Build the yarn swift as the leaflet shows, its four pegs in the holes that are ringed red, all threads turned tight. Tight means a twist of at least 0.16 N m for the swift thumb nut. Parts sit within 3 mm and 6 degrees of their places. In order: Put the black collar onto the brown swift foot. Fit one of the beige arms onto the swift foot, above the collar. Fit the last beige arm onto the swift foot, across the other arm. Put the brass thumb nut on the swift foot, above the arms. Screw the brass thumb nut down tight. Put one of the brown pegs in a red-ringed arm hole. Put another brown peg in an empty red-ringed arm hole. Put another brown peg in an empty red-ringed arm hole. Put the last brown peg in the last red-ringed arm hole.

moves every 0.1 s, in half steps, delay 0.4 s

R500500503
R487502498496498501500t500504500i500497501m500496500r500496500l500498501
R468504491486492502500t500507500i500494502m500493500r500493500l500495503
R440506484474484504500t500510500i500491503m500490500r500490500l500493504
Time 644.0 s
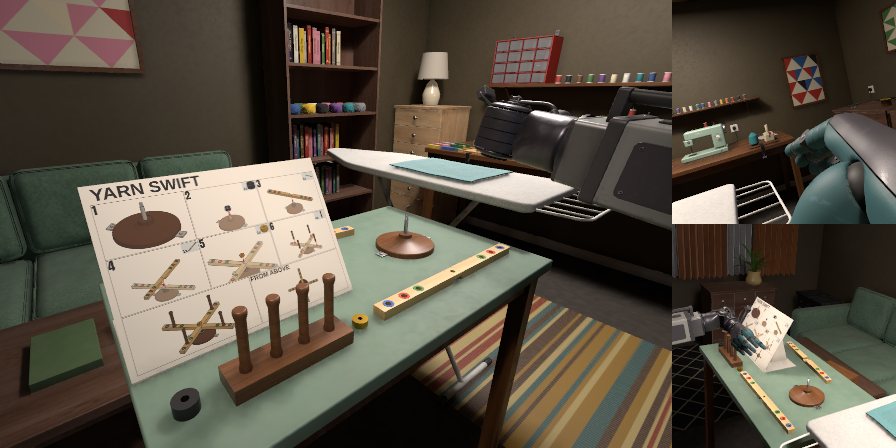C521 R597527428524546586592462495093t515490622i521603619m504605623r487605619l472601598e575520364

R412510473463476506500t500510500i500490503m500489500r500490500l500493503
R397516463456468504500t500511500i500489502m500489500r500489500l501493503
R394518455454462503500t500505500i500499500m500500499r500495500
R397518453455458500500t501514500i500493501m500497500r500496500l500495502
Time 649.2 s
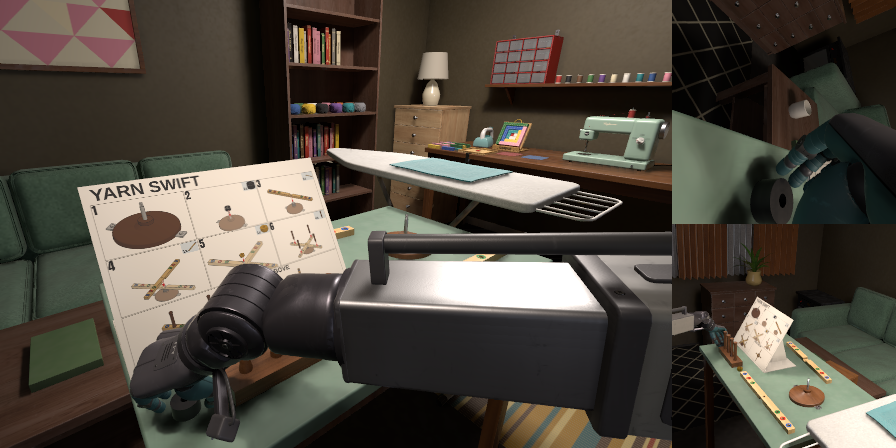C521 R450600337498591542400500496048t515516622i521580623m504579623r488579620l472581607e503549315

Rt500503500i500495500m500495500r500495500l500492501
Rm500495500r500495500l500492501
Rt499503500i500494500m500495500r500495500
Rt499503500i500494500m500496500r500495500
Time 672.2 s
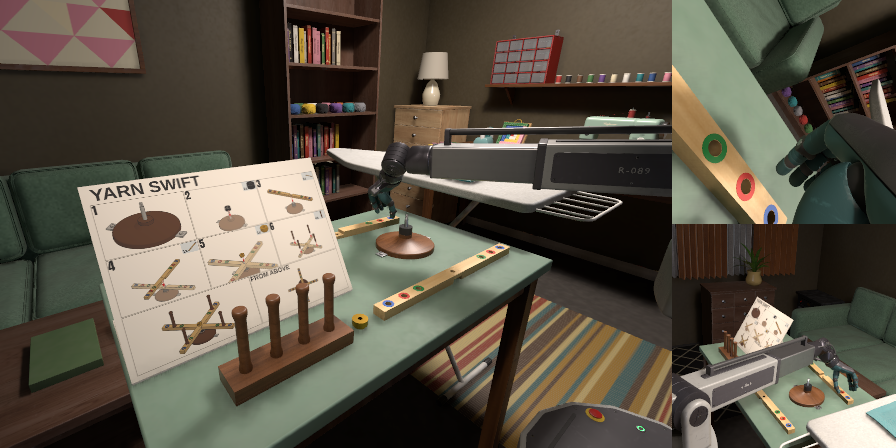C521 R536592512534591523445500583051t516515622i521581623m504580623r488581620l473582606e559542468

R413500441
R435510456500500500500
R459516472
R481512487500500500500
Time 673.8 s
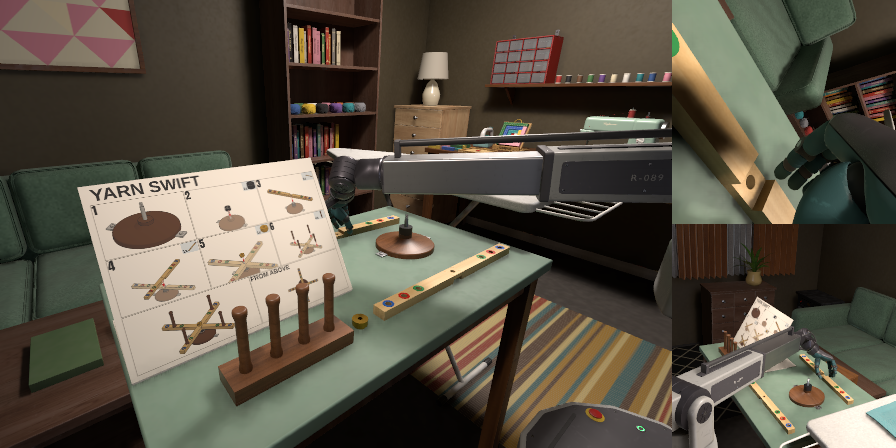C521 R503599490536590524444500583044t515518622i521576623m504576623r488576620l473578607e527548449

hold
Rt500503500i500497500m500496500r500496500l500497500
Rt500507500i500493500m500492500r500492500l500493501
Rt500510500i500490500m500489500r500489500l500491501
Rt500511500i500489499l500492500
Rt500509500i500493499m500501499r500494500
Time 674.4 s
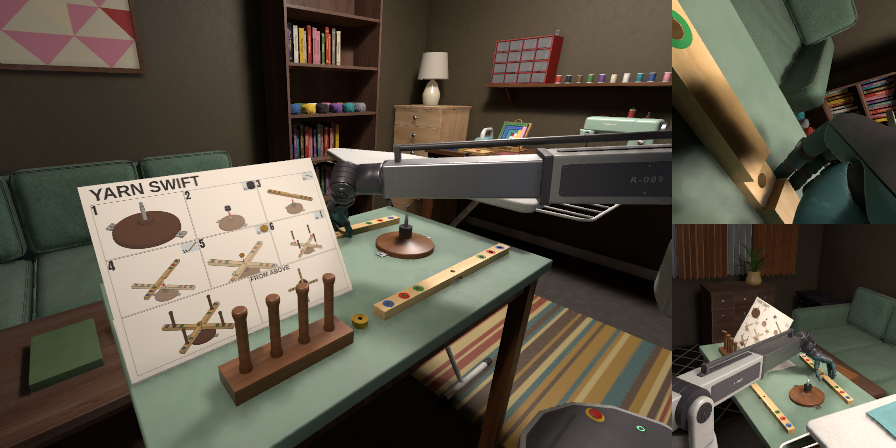C521 R503601490536590525444500583041t515519622i521574623m504575623r488576620l473578607e528550449

Rt501506498i500494499m500497498r500494500l500494500
Rt502520492i500487497m501492497l500495500
Rt504531485i500480495m501487496r500497500
Rt504534483i499478494r500499500
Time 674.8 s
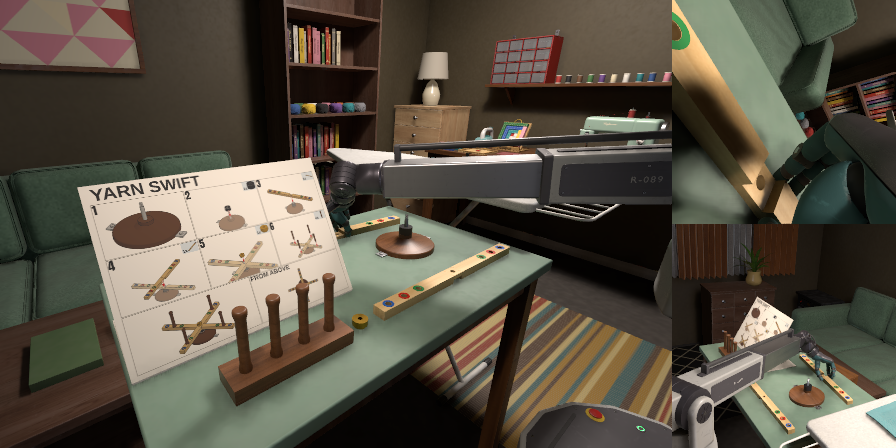C521 R503601490536590525444500583027t515526623i521568623m504568624r488566620l473569608e528550449

Rt504534484i499477494m500487496r500499500l500498500
Ri499477493
Rm500486495r500498499
hold
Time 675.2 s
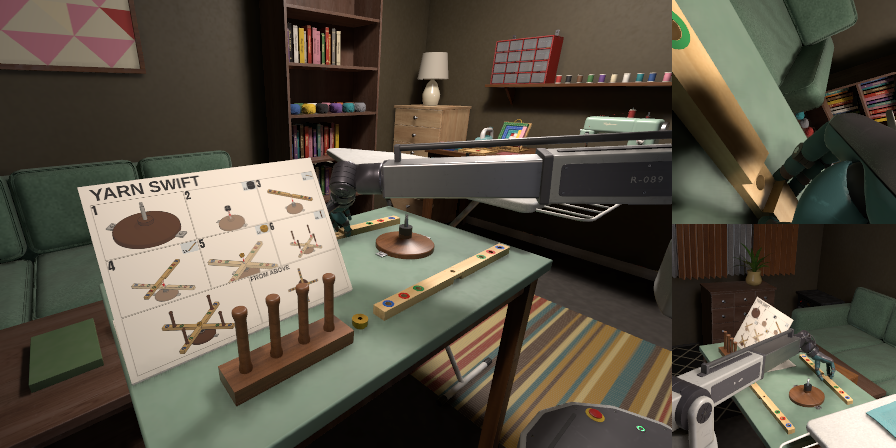C521 R503601490536590525444500583025t515527622i521567623m504567623r488562620l473563608e528550449

hold
Ri499486497r500499500
hold
hold
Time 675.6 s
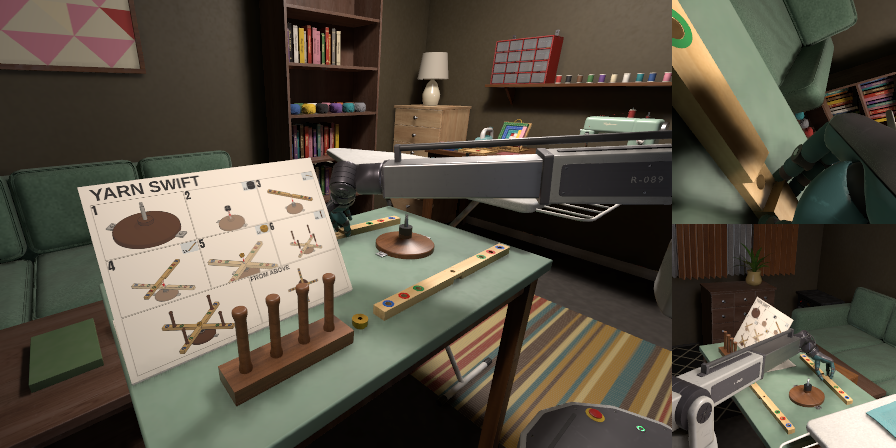C521 R503601490536590525444500583024t515528622i521567623m504567623r487561620l472561608e528550449

hold
hold
hold
hold
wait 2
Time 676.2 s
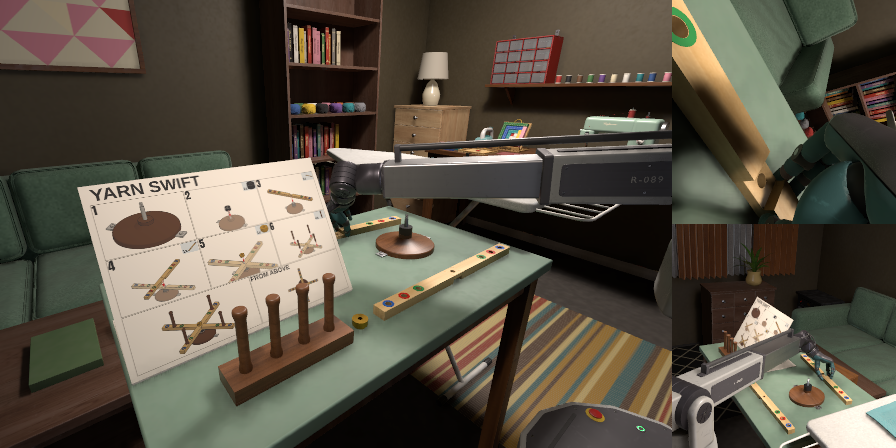C521 R503601490536590525444500583024t515529622i521568623m503567623r487561620l473561608e528550449

R501484501
R503466500
R511450498
R526444496500498500500
R553444490500496500500
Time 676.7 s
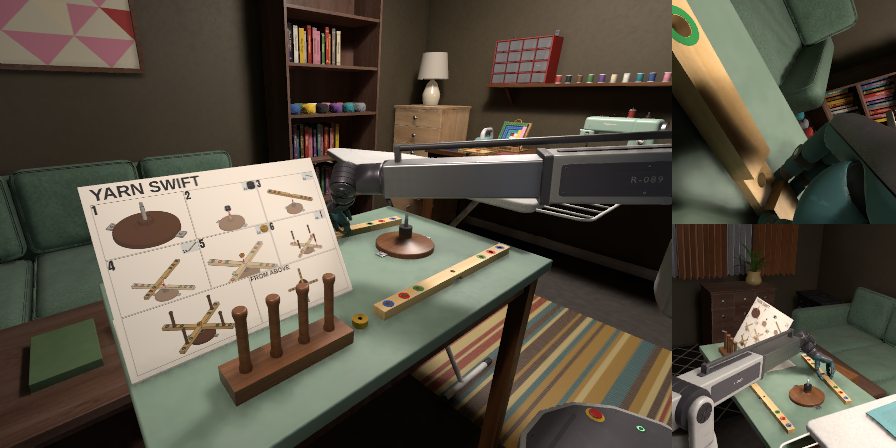C521 R503601490536590525444500583024t516529621i521568623m503567623r487561620l473561608e528550449

R579450484499494501500t502532485
R593454482499492501500r500501500
R595456480500492500500
R595456480500494500500
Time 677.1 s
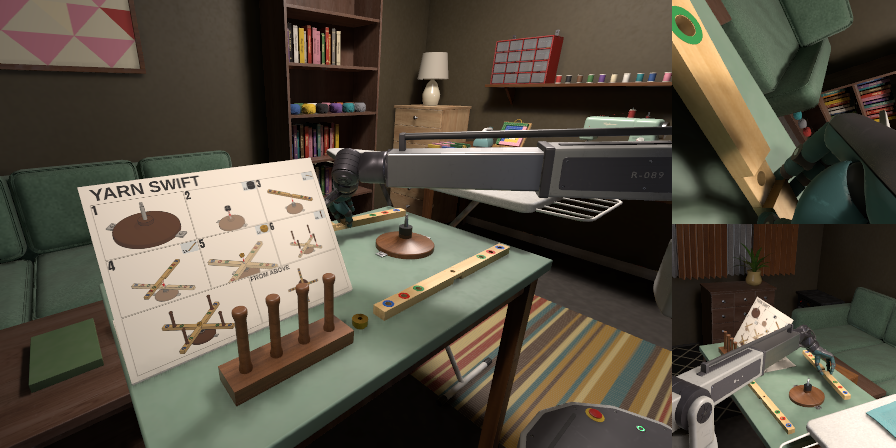C521 R506592489536590525444500583024t517529621i521569624m503568623r487561620l473561608e530542449

R593456479500494500500
R591460476499492499500
R588468473499490499500
R570488473500490500500
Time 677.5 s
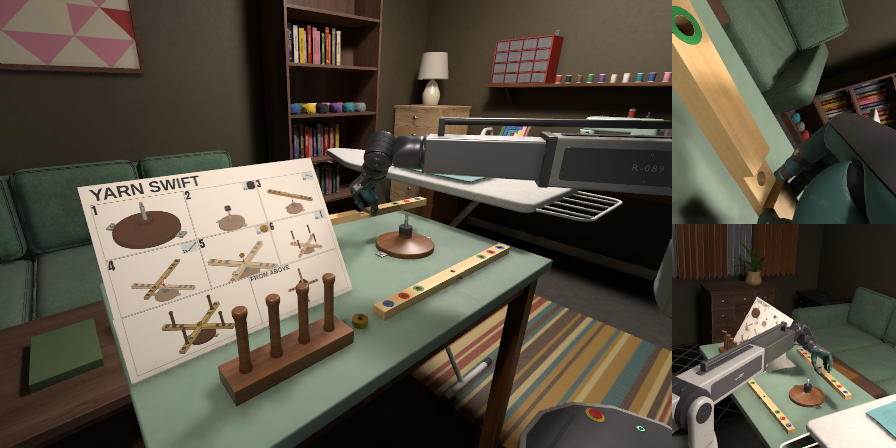C521 R522583486534590526440500580024t517529621i521569624m503568623r487561620l472561608e551534444

R547502480499492501500
R522506489
hold
hold
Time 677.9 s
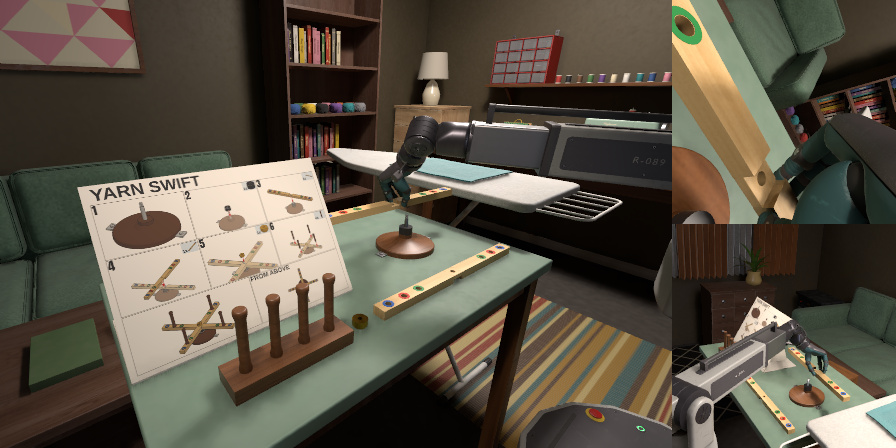C521 R541574480533590528435500576024t517529621i521569624m503568623r487561620l473561608e572527438

hold
R503502500500500500500
R506504498501498501500
R506504498
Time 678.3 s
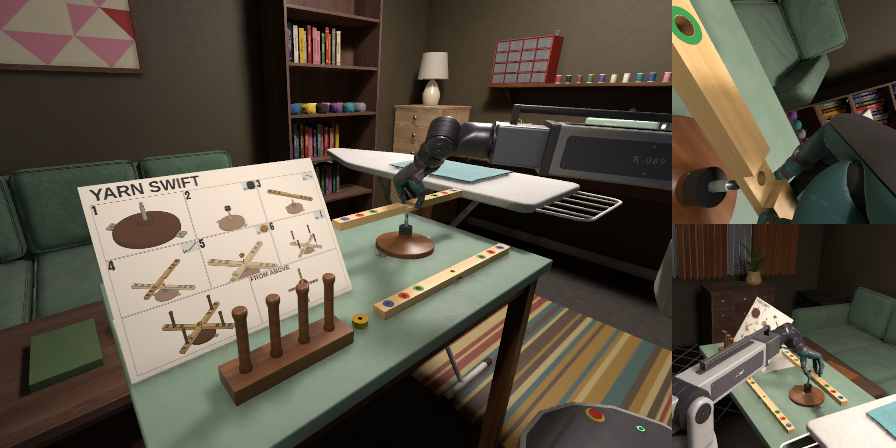C521 R550574476531591529432500573024t517529621i521569624m503568623r487561620l473561608e579527435

R503506497501498501500
R501510499
R501514501
R500516503
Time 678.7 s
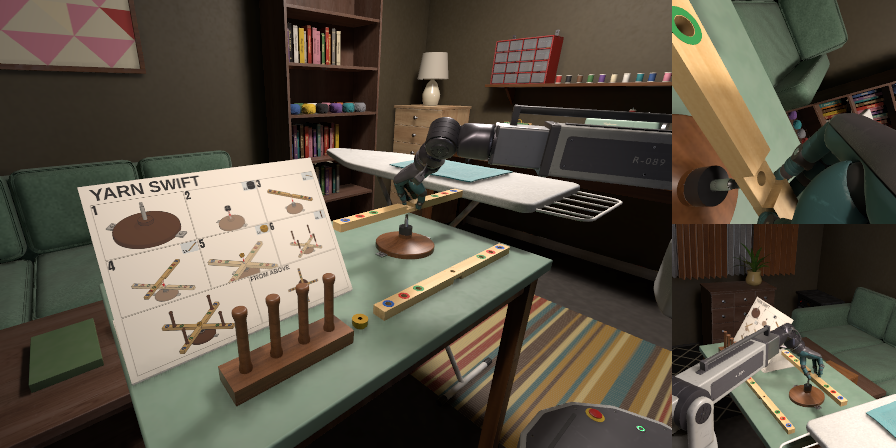C521 R550575476530590530431499573024t517529621i521569624m503568623r487561620l473561608e580528435

R500516503
R501512501
R501508501
R501506501
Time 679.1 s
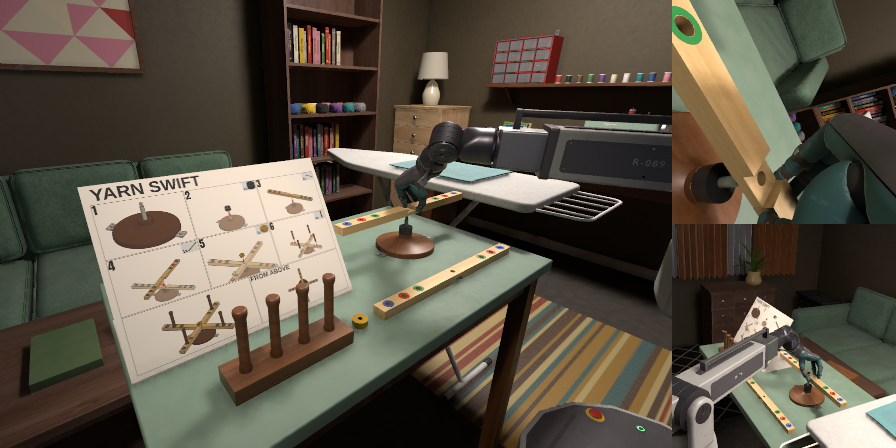C521 R550577475530590531431498572024t517529621i521569624m503568624r487561620l473561608e581530434

hold
R500500503
hold
R499500501
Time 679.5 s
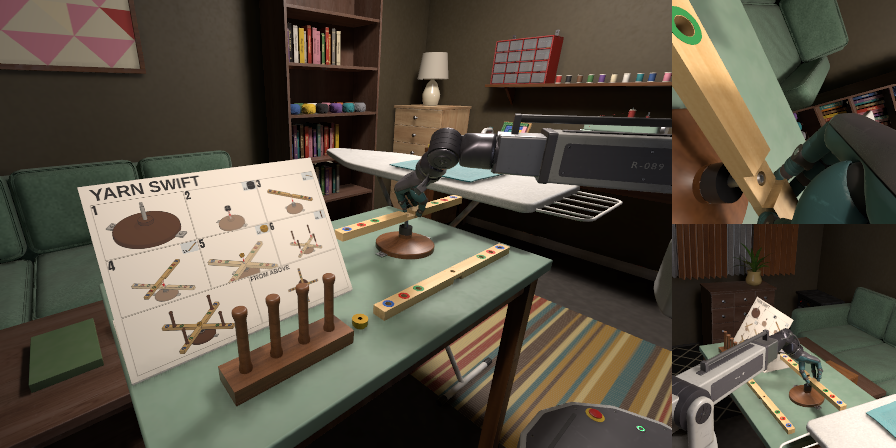C521 R550580475530590531431498572024t517529621i521569624m503568624r487561620l473561608e581532434

hold
R500500500
R503500500
R503500503
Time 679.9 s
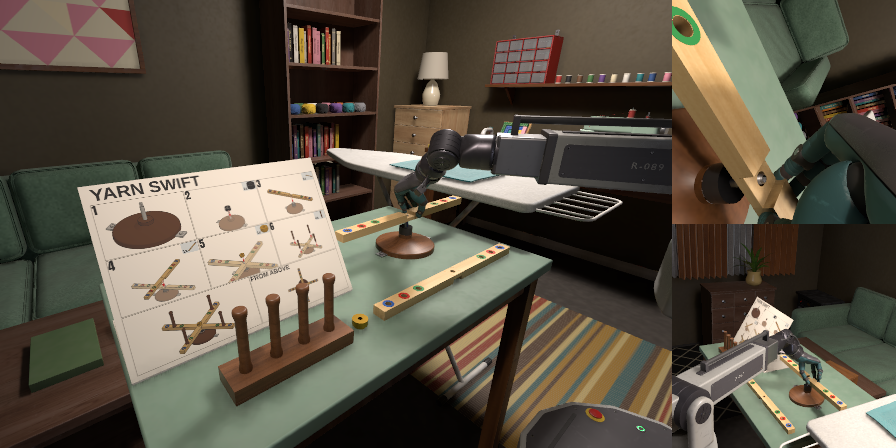C521 R550580475530590531431498572024t516529621i521569624m503568624r487561620l473561608e581533434

R502500506
R500500506
R498502504
R499506501
R500512500
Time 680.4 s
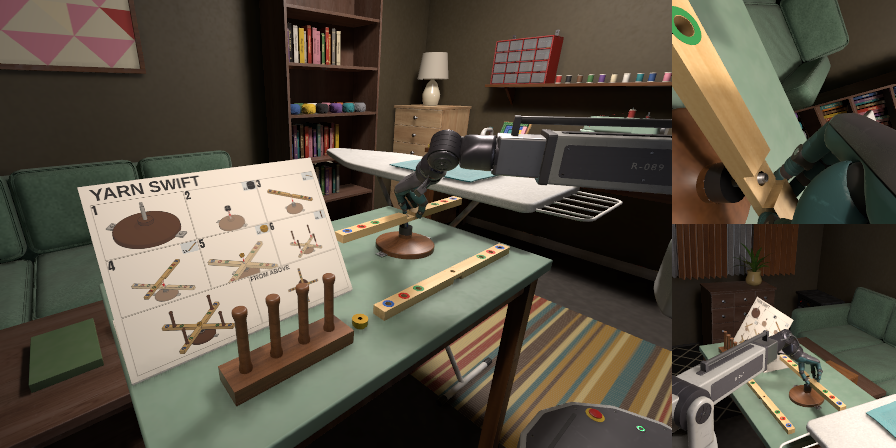C521 R550581475530590531431498572024t516529621i521569624m503568624r487561620l473561608e581533434

R501514501
R501514501
R501514501
R501512501
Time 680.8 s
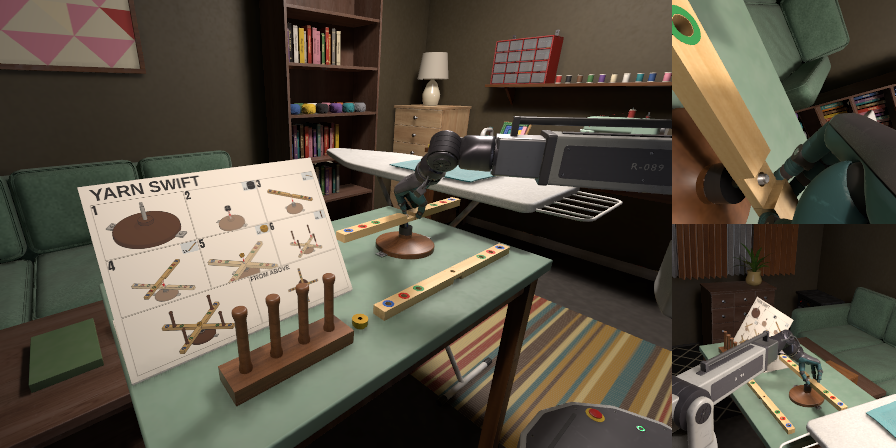C521 R550581476530590531431498572024t516529621i521569624m503568624r487561620l473561608e581534434

R500506503
hold
hold
hold
